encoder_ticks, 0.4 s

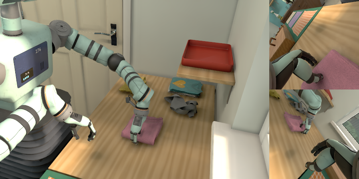R joints 58 63 -59 144 69 -99 101, 381 -129 152, 0 0 -100, 94 35 0, 30, tips 13 18 104, 18 61 105, 3 61 105. L joints 63 30 -56 74 99 -83 -22, 528 63 28, 6 25 -97, 3 97 26, 36, tips 12 -15 104, 18 -63 105, 4 -63 105. Torso joints 228. Base. Camera 728 -653 723, -25 82 -52, 95 31 2
2708,2763,1380,3689,2831,927,3200,30,13,18,104,18,61,105,3,61,105,2770,2392,1405,2894,3171,1108,1801,36,12,-15,104,18,-63,105,4,-63,105,228,0,0,2048

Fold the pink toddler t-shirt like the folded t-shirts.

2708,2763,1380,3688,2831,927,3199,30,12,19,104,18,60,105,4,60,105,2761,2386,1404,2882,3160,1120,1787,29,13,-19,104,18,-61,105,4,-62,105,228,0,0,2048
